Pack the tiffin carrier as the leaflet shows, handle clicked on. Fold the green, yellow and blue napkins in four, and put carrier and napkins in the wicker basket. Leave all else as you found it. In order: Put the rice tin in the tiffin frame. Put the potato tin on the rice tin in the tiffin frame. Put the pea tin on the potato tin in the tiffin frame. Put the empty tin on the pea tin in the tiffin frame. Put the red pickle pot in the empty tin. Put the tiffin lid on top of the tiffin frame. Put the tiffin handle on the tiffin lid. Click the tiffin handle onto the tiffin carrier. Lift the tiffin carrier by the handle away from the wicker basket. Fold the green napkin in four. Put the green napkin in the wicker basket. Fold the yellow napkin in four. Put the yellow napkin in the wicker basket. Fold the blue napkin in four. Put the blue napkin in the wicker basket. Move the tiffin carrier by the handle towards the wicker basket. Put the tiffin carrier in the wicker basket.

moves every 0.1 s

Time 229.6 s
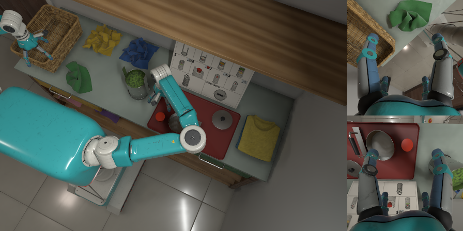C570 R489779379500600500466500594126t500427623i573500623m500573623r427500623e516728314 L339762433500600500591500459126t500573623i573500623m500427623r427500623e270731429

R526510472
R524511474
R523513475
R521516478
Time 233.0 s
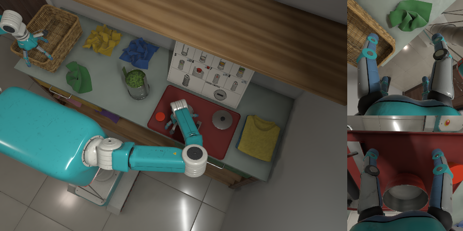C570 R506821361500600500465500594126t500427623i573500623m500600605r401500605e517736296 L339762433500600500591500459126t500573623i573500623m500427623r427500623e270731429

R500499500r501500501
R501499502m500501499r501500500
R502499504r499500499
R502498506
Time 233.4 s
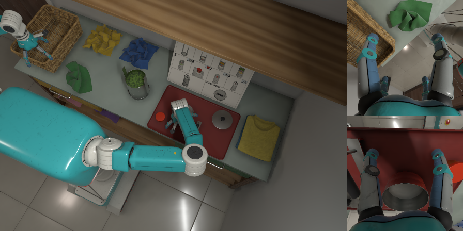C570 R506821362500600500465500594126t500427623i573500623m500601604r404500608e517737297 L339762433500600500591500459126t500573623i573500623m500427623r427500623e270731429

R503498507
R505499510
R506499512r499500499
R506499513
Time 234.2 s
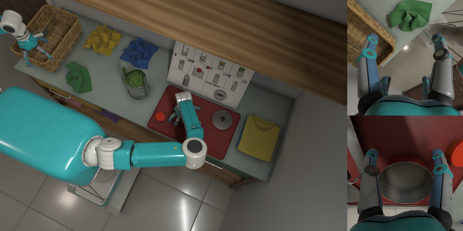C570 R511821372500600500466500594126t500427623i573500623m500601604r403500607e517741304 L339762433500600500591500459126t500573623i573500623m500427623r427500623e270731429

R503499506500500500500
R502499504
R501498503
hold
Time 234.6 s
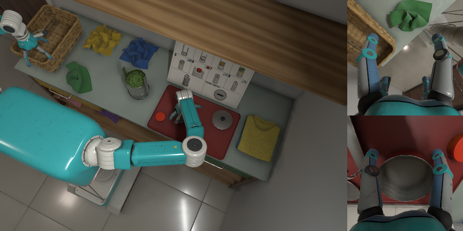C570 R511821374500600500466500594126t500427623i573500623m500601604r403500607e517742306 L339762433500600500591500459126t500573623i573500623m500427623r427500623e270731429

hold
R500499500
hold
Rm500479516r518500513
Rm500473519r524500516
Rm500474517
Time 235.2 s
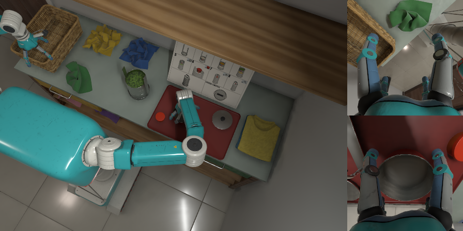C570 R512821374500600500466500594126t500427623i573500623m500583618r418500619e517742306 L339762433500600500591500459126t500573623i573500623m500427623r427500623e270731429

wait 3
Rt500505500i495500500m500494500r506500500
hold
hold
Rt500503500i496500500m500496500r504500500
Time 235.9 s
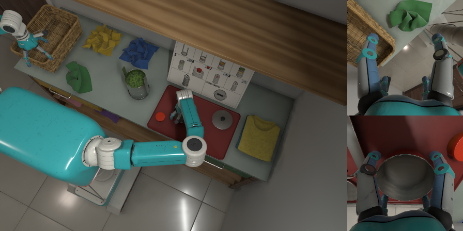C570 R512821374500600500466500594119t500433624i566500624m500566623r434500623e517742306 L339762433500600500591500459126t500573623i573500623m500427623r427500623e270731429

Ri496500500m500495500r505500500
Rt500503500i496500500m500495500r505500500
Ri496500500m500495500r504500500
Rt500503500i496500500m500496500r504500500
Rm500496500r504500500
Rt500503500i496500500m500495500r504500500
Rt500503500r504500500
Rt500504499i501500499m500501500r501500500
Rt500504499m500501500r499500500
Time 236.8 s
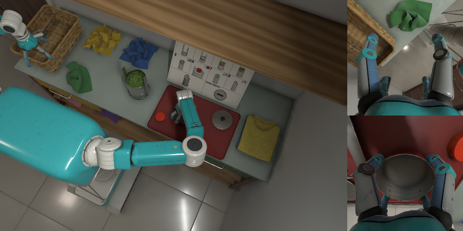C570 R512821374500600500466500594106t500439624i560500623m500559623r441500623e517742306 L339762433500600500591500459126t500573623i573500623m500427623r427500623e270731429

Rt500503500i493500501m500492501r507500501
Rt500510501i480500501m500478500r520500500
Rt500518501i469500500m500466498r531500498
Rt500520501i469500499m500466497r532500498
Rr531500498
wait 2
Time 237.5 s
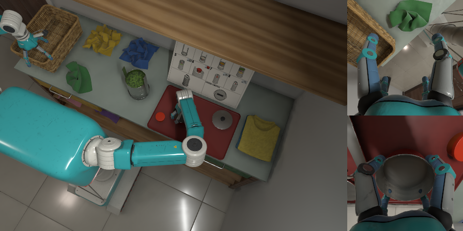C570 R512821374500600500466500594102t500442624i559500623m500557623r443500623e517742306 L339762433500600500591500459126t500573623i573500623m500427623r427500623e270731429

R500493499
R500487499
R500479500
R499473500
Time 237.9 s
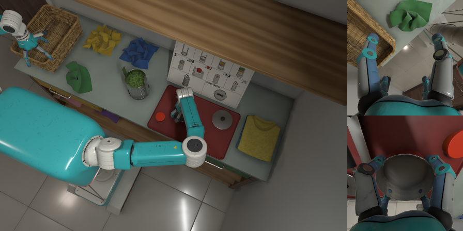C570 R512815374500600500466500594102t500442624i559500623m500557623r443500623e517740305 L339762433500600500591500459126t500573623i573500623m500427623r427500623e270731429

R499467500
R498462500
R496461502e499482500
R494461505
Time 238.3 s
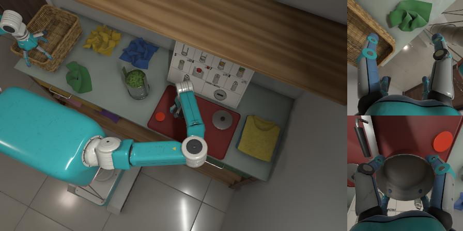C570 R510799375500600500465500594102t500442624i559500623m500557623r443500623e517733304 L339762433500600500591500459126t500573623i573500623m500427623r427500623e270731429

R491462507
R489463509i470501499r531501498
R487463511i470501499r531501498
R486464512i470501499r531501498
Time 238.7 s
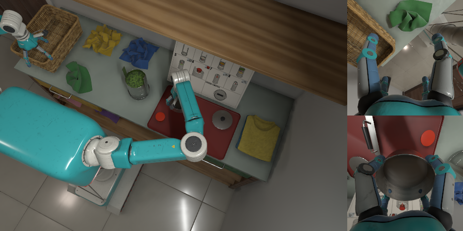C570 R506783379500600500465500594102t500442624i559500623m500557623r443500623e517728307 L339762433500600500591500459126t500573623i573500623m500427623r427500623e270731429

R485466512i470502499r531502498
R484468513i470502499r531502498
R481471514i470502499r531502498
R479475515i470502499r531502498
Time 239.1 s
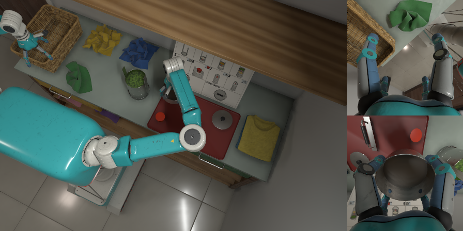C570 R498771385500600500465500594102t500442624i559500623m500557623r443500623e516726314 L339762433500600500591500459126t500573623i573500623m500427623r427500623e270731429

R476479515i470502499r531502498
R474484515i470502499r531502498
R472489516i470502499r531502498e493495526
R469492517i470502499r531502498
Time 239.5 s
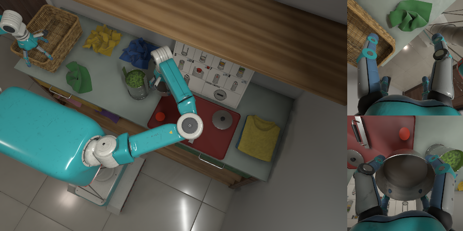C570 R487765393500600500465501594102t500442624i559500623m500557623r443500623e514724325 L339762433500600500591500459126t500573623i573500623m500427623r427500623e270731429

R467495519i470502499r531502498
R466498519i470502499r531502498
R465499519i470502499r531502498
R465499518501500500500i470502499r531502498
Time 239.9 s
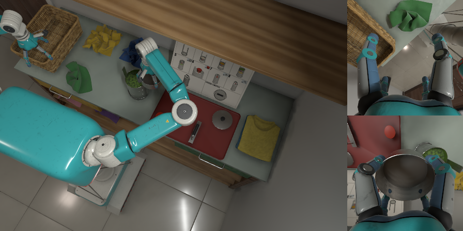C570 R472765401500600499465501594102t500442624i559500623m500557623r443500623e509724339 L339762433500600500591500459126t500573623i573500623m500427623r427500623e270731429

R465499518i470503499m499467497r531503498
R466500518i470503499m499467497r531503498
R469500516i470503499m499467497r531503498
R473499514t500520500i470503499m499467497r531503498
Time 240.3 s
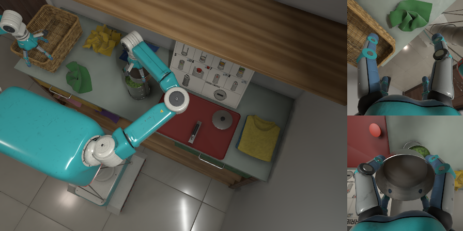C570 R459765409500600500465500594102t500442624i559500623m500557623r443500623e502725351 L339762433500600500591500459126t500573623i573500623m500427623r427500623e270731429

R477498511i470503499m499467497r531503498
R482498509i470503499m499467497r531503498
R486499507i470503499m499467497r531503498
R490499505i470503499m499467497r531503498e493497507
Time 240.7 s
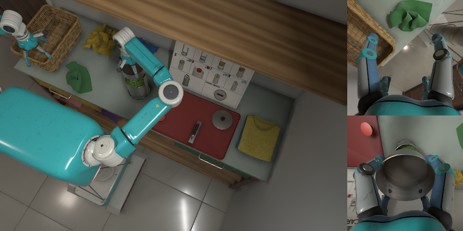C570 R451765413500600500465500594102t500442624i559500623m500557623r443500623e496725358 L339762433500600500591500459126t500573623i573500623m500427623r427500623e270731429

R495498502i470503499m499467497r531503498
Ri470503499m499467497r531503498
Ri470504499m499467497r531503498
Ri470504499m499467497r531504498
R499499499i470504499m499467497r531504498
R499502499i470504499m499467497r531504498
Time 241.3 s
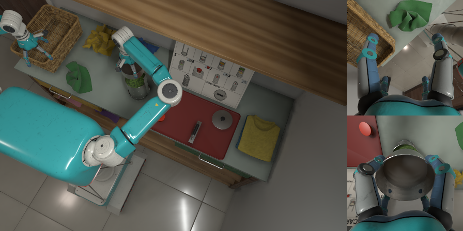C570 R451765414500600500465500594102t500442624i559500623m500557623r443500623e496724359 L339762433500600500591500459126t500573623i573500623m500427623r427500623e270731429

R499506499i470504499m499467497r531504498
R500510499i470504499m499467497r531504498
R500514499i471504499m499467497r531504498
R499518499i471504499m499467497r531504498
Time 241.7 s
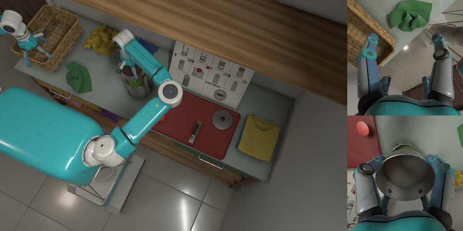C570 R451770414500600500465500594102t500442624i559500623m500557623r443500623e496727359 L339762433500600500591500459126t500573623i573500623m500427623r427500623e270731429

R499521499i471504498m499467497r531504497
R500523499i471504498m499467497r531504497
R500522499i471504499m499467497r531504498
R499517499i471505499m499467497r531505498
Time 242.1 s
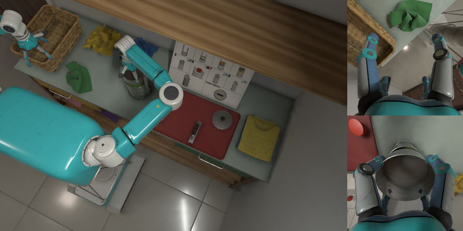C570 R450780414500600500465500594102t500442624i559500623m500557623r443500623e497732359 L339762433500600500591500459126t500573623i573500623m500427623r427500623e270731429

R500512499i471505499m499467497r531505498
R500506499i471505499m499467497r531505498
Ri471505498m499467497r531505497
Ri471505498m499467497r531505497
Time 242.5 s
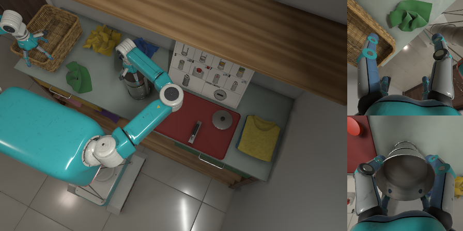C570 R450784414500600500465500594102t500442624i559500623m500557623r443500623e497734358 L339762433500600500591500459126t500573623i573500623m500427623r427500623e270731429

Ri471505499m499467497r531505498
Rt500519500i471505499m499467497r531505498
R499501499i471505499m499467497r531505498
R500504499i471505498m499467497r531505497
R500505499i471505498m499467497r531505497
R500504499i471505498m499467497r531505497
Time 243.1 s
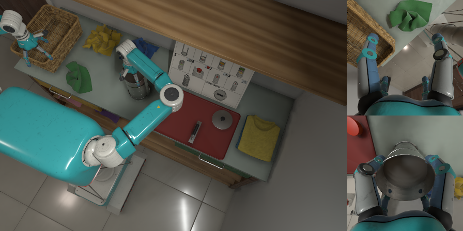C570 R451786414500600500465500594102t500442624i559500623m500557623r443500623e497735358 L339762433500600500591500459126t500573623i573500623m500427623r427500623e270731429

R499503499i471505498m499467497r531505497
R499502499i471505498m499467497r531505497
R500501499i471505498m499467497r531505497
Ri471505498m499467497r531505497
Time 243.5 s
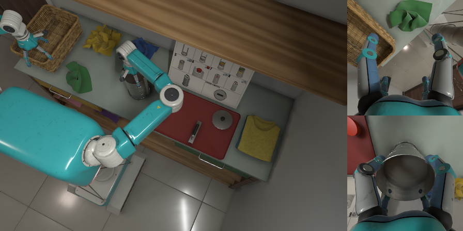C570 R450787414500600500465500594102t500442624i559500623m500557623r443500623e497736358 L339762433500600500591500459126t500573623i573500623m500427623r427500623e270731429

Ri471505498m499467497r531505497
Ri471505498m499467497r531505497
Rt500514500i478503500m499475499r523503499
Rt500505501i493501501m500491501r508501501
Rt500499500i501500500m500501500r499500500
Rt500498500i502500500m500502500r498500500
Rt500497500i503500500m500503500r497500500
Rt500496500i504500500m500504500r496500500
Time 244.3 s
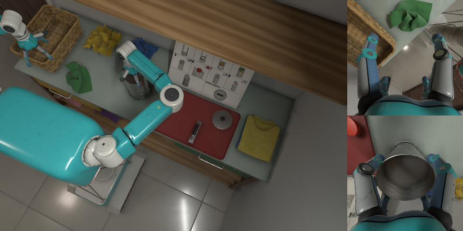C570 R451788414500600500465500594107t500439623i561500623m500560623r441500623e497736358 L339762433500600500591500459126t500573623i573500623m500427623r427500623e270731429

Rt500489500i511500500m500512500r488500500
Rt500489500i510500500m500512500r488500500
hold
hold
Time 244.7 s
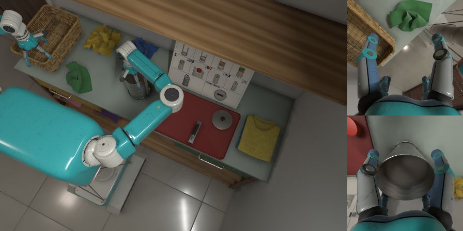C570 R451787414500600500465500594126t500427623i572500623m500573623r428500623e497736358 L339762433500600500591500459126t500573623i573500623m500427623r427500623e270731429

hold
Rt500501500
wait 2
R499494499
R499488499
R500482499
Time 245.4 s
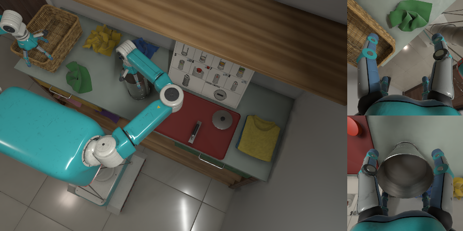C570 R450785414500600500465500594126t500428623i573500623m500573623r427500623e497735358 L339762433500600500591500459126t500573623i573500623m500427623r427500623e270731429

R500477499
R501471499
R502469496e501481497
R508477489
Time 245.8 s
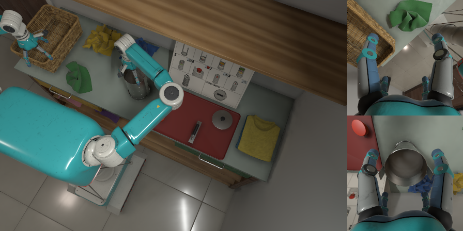C570 R451774413500600500465500594126t500428623i573500623m500573623r427500623e497729358 L339762433500600500591500459126t500573623i573500623m500427623r427500623e270731429

R515488481
R520496475
R522498473
R522498473
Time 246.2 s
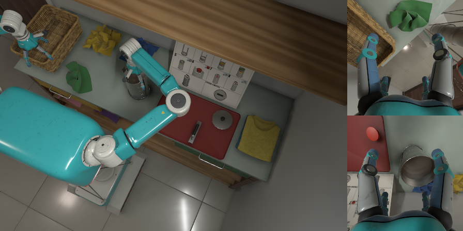C570 R459771404500600500465500594126t500428623i573500623m500573623r427500623e504727348 L339762433500600500591500459126t500573623i573500623m500427623r427500623e270731429

R521499474
R517499478
R512499484
R506498492
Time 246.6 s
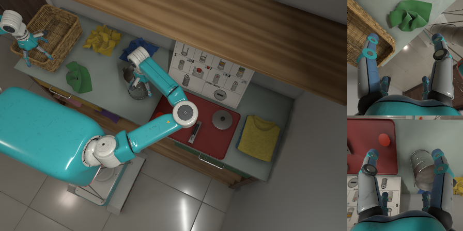C570 R466772394500600500465500594126t500428623i573500623m500573623r427500623e510727337 L339762433500600500591500459126t500573623i573500623m500427623r427500623e270731429

hold
hold
hold
R507504488t500504500i496500500m500495500r504500500
R514509477500500501500t500512500i488500500m500487500r512500500
